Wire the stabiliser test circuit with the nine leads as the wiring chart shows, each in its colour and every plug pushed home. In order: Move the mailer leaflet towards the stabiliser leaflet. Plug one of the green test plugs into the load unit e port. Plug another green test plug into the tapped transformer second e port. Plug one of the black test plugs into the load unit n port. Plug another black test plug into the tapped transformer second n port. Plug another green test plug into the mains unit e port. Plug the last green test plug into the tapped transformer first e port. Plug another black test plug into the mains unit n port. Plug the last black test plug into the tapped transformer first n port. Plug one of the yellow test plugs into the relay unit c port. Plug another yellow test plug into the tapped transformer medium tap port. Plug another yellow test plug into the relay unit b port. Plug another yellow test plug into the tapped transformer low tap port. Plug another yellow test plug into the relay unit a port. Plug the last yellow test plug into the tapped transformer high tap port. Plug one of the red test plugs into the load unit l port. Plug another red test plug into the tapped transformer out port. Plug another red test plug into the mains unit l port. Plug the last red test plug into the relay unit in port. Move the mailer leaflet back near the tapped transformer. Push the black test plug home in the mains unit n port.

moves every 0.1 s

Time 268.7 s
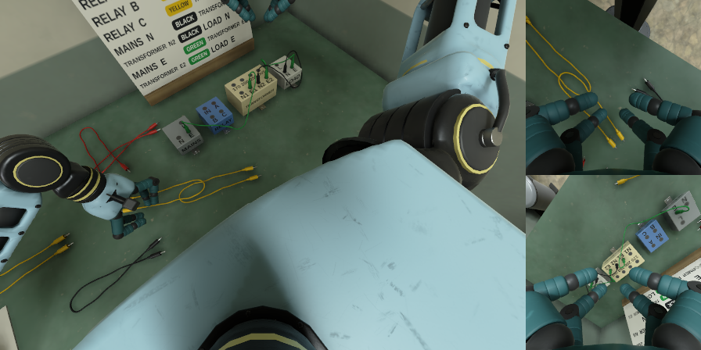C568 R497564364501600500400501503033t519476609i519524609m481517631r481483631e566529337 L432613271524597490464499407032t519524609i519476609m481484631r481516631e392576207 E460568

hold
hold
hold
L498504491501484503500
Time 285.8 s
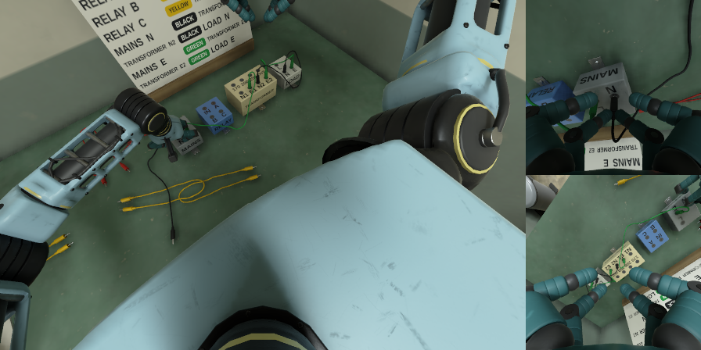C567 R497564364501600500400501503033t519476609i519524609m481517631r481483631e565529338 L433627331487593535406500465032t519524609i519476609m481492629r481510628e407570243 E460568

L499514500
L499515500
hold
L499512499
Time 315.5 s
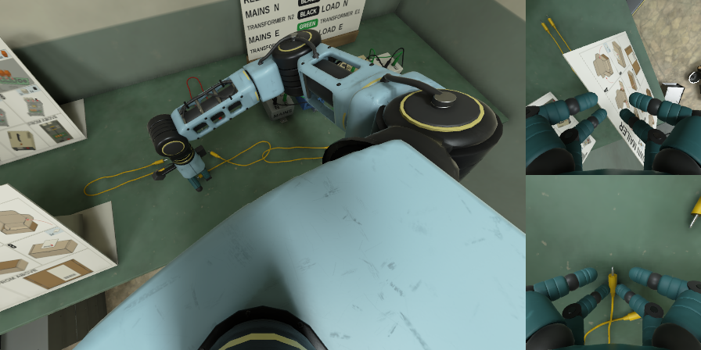C568 R450642306499600500438500579033t519476609i519524609m481510630r481488630e518568335 L371564256501600500488500401032t519524609i519476609m481483631r481517631e386538187 E460568

R502500500
R503500501
hold
hold
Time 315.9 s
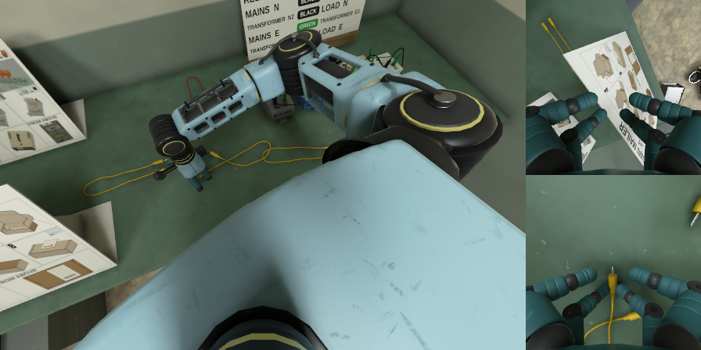C568 R450642306499600500438499579033t519476609i519524609m481510630r481488630e519568335 L371564256501600500488500401032t519524609i519476609m481483631r481517631e386538187 E460568

hold
R501499500
hold
hold
Rm500509499r500495500
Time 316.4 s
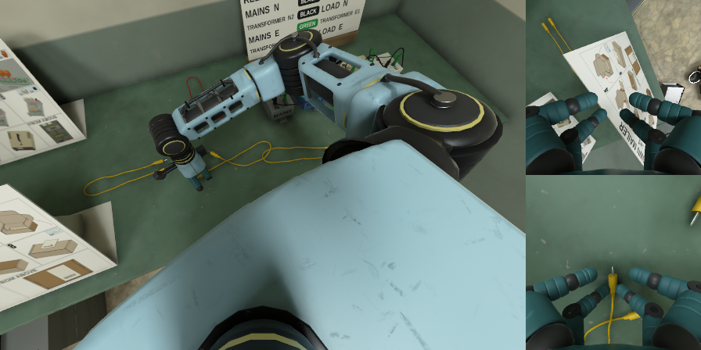C568 R450642306499600500438500579033t519476609i519524609m481510630r481488630e519568335 L371564256501600500488500401032t519524609i519476609m481483631r481517631e386538187 E460568

Rm500507498r500492500
Rm500507498r500491499
Rm500505500r500495500
Rm500501502r500501501
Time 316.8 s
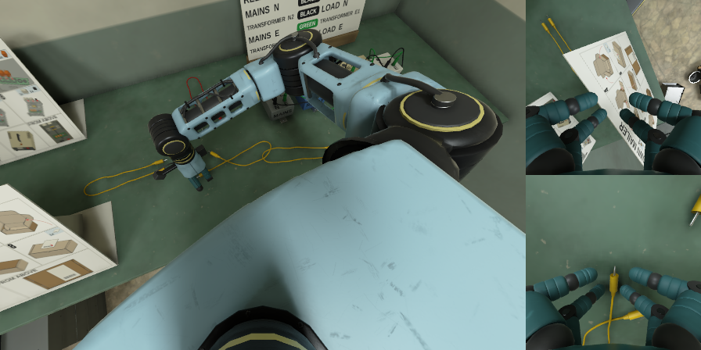C568 R450642306499600500438500579033t519476609i519524609m481517628r481481630e519568335 L371564256501600500488500401032t519524609i519476609m481483631r481517631e386538187 E460568

Rm500499503r500504501
Rr500504501
Rm500498501
hold
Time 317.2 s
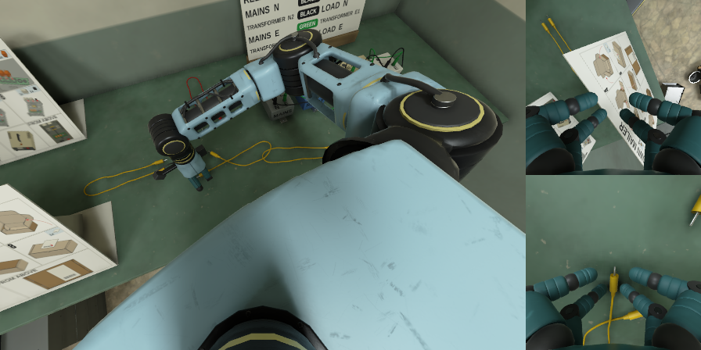C568 R450642306499600500438500579033t519476609i519524609m481517631r481484631e519568335 L371564256501600500488500401032t519524609i519476609m481483631r481517631e386538187 E460568

hold
R503498501491501511500
R505496503482502522500
R508494505476503532500e574506513
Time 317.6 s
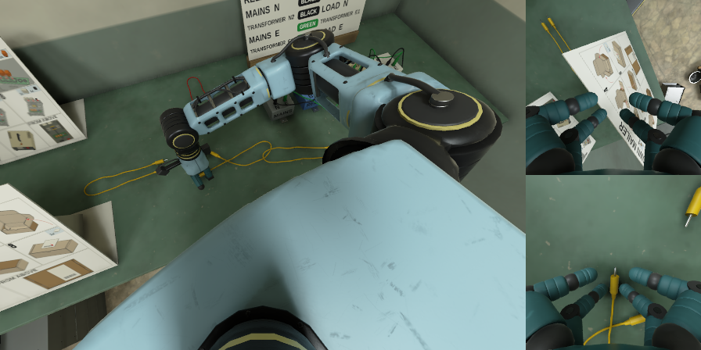C567 R450641306487599489439501579033t519476609i519524609m481516631r481484631e525568337 L371564256501600500488500401032t519524609i519476609m481483631r481517631e386538187 E460568

R510493507473503537500
R512494507473503538500
R512495508472503539500m500499501r500501501
R512497509473503539500
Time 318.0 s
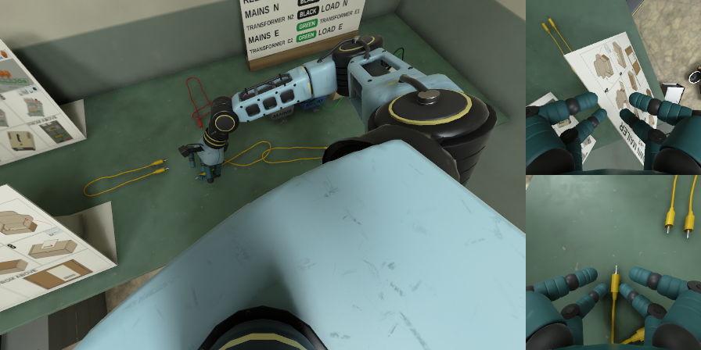C568 R452639306451578462440502580033t519476609i519524609m481516631r481485631e548571338 L371564256501600500488500401032t519524609i519476609m481483631r481517631e385538187 E460568

R512500511474504540500
R512503513475504540500
R512506513476504538500r500500499
R509505511482504529500m500500499
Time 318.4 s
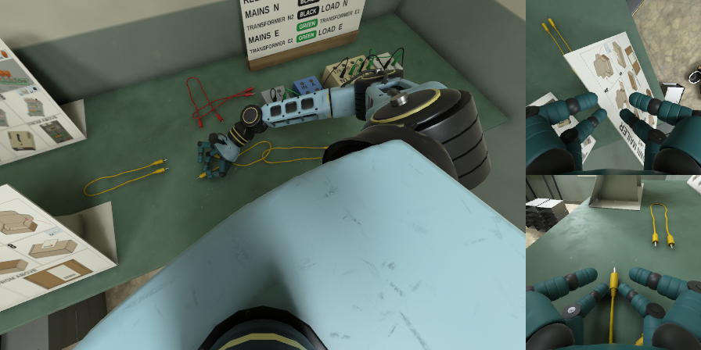C568 R455639309426540446441501581033t519476609i519524609m481515631r481485631e563582329 L371564256501600500488500401032t519524609i519476609m481483631r481517631e385538187 E460568

R506503507m500501499
Rm500502499
R501501501498501503500m500503499r500499500
Rm500503500
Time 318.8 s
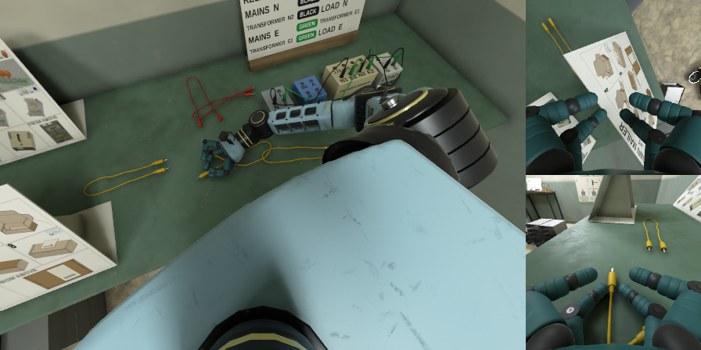C567 R456639311421529445443500582033t519476609i519524609m481516630r481484631e565588324 L371564257501600500488500401032t519524609i519476609m481483631r481517631e385538187 E460568

R501500500500500501500m500503501r500499501
Rm500502502
Rm500500503r500500501
Rm500498502
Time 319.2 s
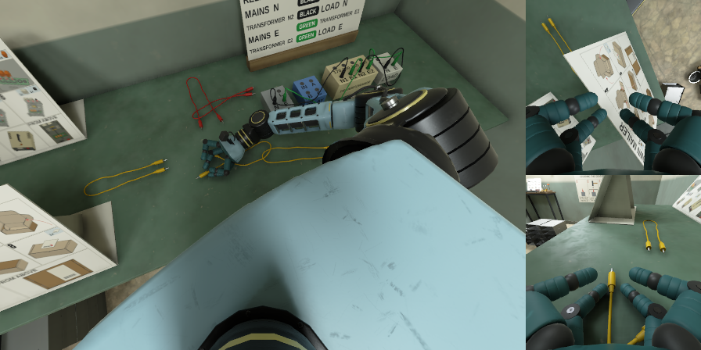C568 R456639311421529445443500582033t519476609i519524609m481517632r481484632e565588324 L371564257500600500488500401032t519524609i519476609m481483631r481517631e385538187 E460568

hold
hold
R500499499
R501498498
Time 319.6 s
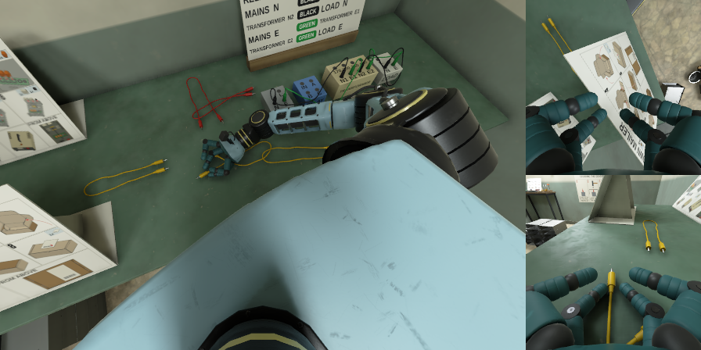C568 R456639311421529445443500582033t519476609i519524609m481516633r481484632e565588324 L371564257500600500488500401032t519524609i519476609m481483631r481517631e385538187 E460568

R502497498m500499498r500501499
R504498498500501500500m500501498
R503500498m500500498
R503502499
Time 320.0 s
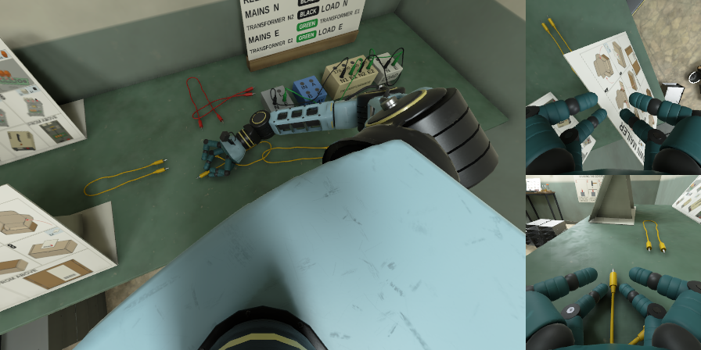C568 R456639310421529446444500583033t519476609i519524609m481516631r481485631e566587324 L371564256500600500488500401032t519524609i519476609m481483631r481517631e385538187 E460568

hold
hold
Rm500500501
hold
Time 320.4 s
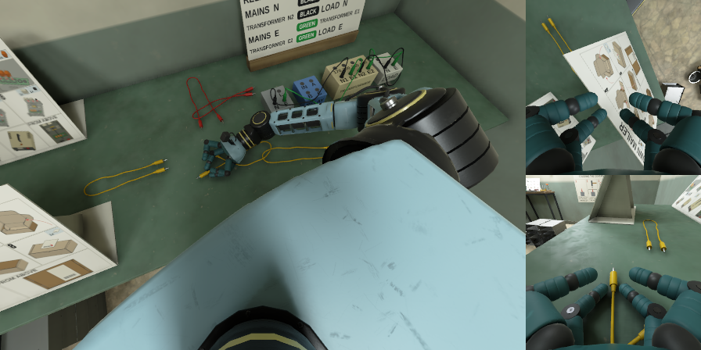C568 R456639310421529446444500583033t519476609i519524609m481516631r481485631e566588323 L371564257500600500488500401032t519524609i519476609m481483631r481517631e385538187 E460568

R500500499
R499500499m500499501
Rr500499500
Rm500499500
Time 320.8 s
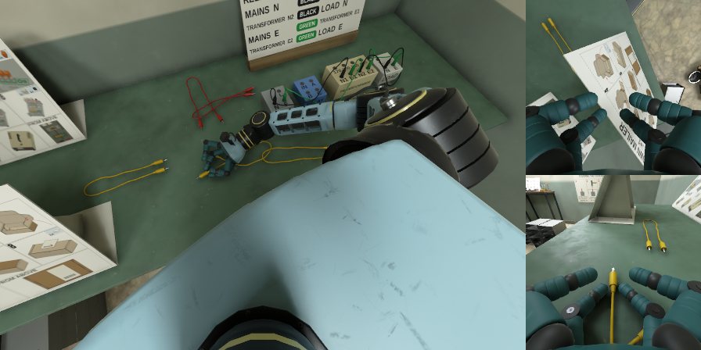C568 R456639310421529446444500583033t519476609i519524609m481515632r481485631e565588323 L371564257500600500488500401032t519524609i519476609m481483631r481517631e385538187 E460568

Rm500499499
Rm500500498
hold
Rm500501498
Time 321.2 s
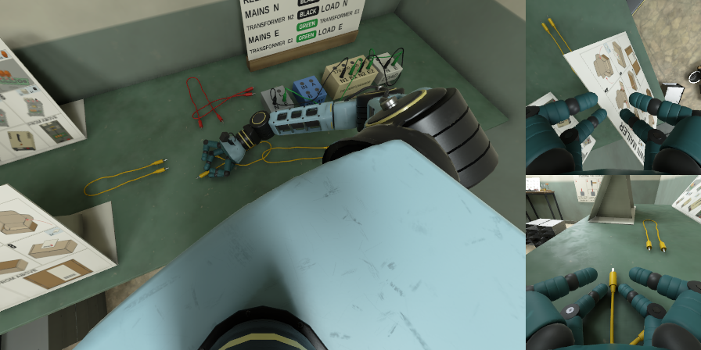C568 R456639310421529446444500583033t519476609i519524609m481514630r481484631e565588323 L371564257500600500488500401032t519524609i519476609m481483631r481517631e385538187 E460568

hold
Rm500501501r500501500
Rm500501503
Rm500499502
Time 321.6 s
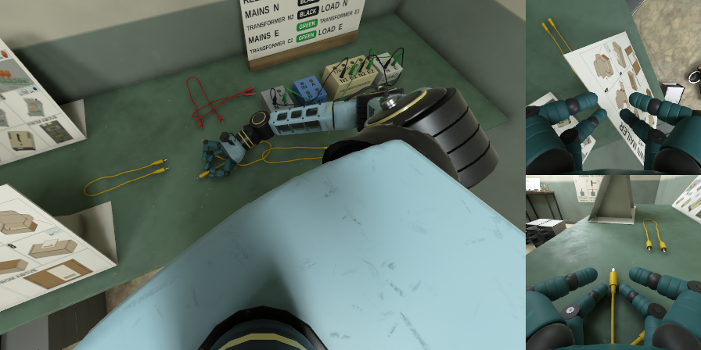C568 R456639310421529446444500583033t519476609i519524609m481516631r481485631e565588323 L371564257500600500488500401032t519524609i519476609m481483631r481517631e385538187 E460568

Rm500498502r500500501
hold
Rm500486496r500514496
Rm500483493r500517493
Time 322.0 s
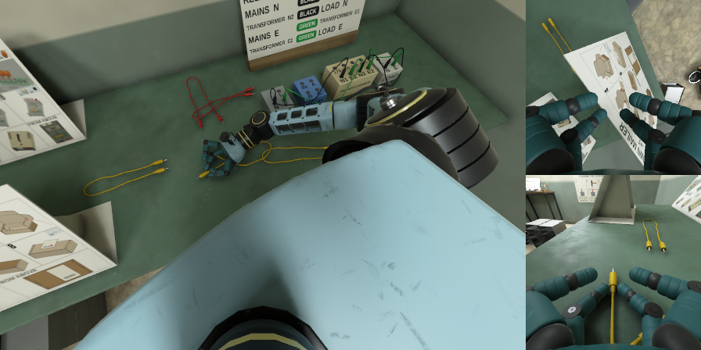C568 R456639310421529446444500583033t519476609i519524609m481510631r481489631e565588323 L371564257500600500488500401032t519524609i519476609m481483631r481517631e385538187 E460568

Rm500486493r500515493
Rm498490495r499510495
Rm498490495r499509495
Rm498490496r499509496
Rm498490496r499509496
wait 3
